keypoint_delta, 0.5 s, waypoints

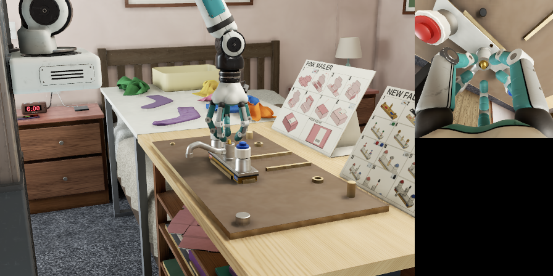R 54 338 1295, -2 100 -3, 10 -2 -99, 47, tips 0 -30 146, 27 -9 145, 19 25 146, -19 27 146, -28 -9 146. Base. Camera 457, -1 26 97, 100 2 0

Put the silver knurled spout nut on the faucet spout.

R499460409493499505511501499t500497501i504499501m500503501r500499500l497499500 B500500500
